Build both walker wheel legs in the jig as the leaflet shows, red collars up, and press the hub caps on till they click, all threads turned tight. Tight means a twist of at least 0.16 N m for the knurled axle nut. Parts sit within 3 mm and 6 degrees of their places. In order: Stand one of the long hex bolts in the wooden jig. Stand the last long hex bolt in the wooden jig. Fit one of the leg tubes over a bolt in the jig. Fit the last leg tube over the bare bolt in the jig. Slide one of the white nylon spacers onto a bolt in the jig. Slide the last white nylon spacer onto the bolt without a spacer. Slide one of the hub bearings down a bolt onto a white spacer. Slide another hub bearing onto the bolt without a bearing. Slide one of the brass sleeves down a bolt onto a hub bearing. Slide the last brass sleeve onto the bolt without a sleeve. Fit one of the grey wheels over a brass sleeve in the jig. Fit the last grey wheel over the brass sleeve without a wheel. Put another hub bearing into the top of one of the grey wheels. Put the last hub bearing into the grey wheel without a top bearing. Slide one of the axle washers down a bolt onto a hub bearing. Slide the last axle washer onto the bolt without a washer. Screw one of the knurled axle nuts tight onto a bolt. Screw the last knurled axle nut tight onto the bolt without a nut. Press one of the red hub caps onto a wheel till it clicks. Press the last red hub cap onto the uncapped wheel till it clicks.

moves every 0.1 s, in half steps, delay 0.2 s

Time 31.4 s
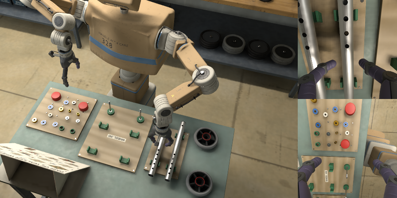C554 R412771487500600500530500595103t500440646i500559647e379690531 L519824421500600500405500530045t500531646i500470646e561726443

Rt500507500i500488497
Rt500507500i500487493
Rt500508500i500487488
Rt500508499i500488487
Rt500508496i500489491
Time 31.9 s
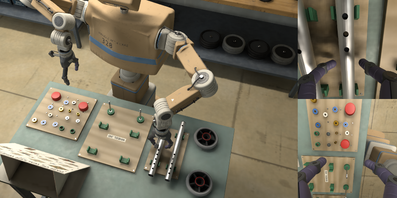C554 R412771487500600500530500595074t500450646i500540642e379690531 L519828421500600500405500530045t500531646i500470646e561731442

Rt500508492i500490495 Lt500495500i500505500
Rt500509489i500497498
Rt500511488i500495499
Rt500510491 Lt500496500i500505500
Rt500508495 Lt500496500i500505500
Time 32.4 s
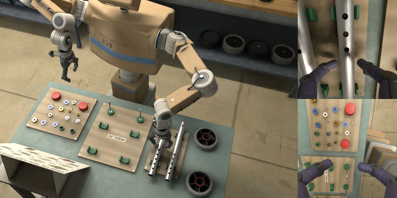C554 R412771487500600500530500595046t500464637i500527631e379690531 L519828421500600500405500530037t500527646i500473646e561730442

Rt500505499i500499500 Lt500496500
Rt500495504i500498499 Lt500496500i500505500
Rt500498501i500496498 Lt500496500i500505500
Rt500503499i500501500 Lt500496500
Ri500501501 Lt500495498i500508497
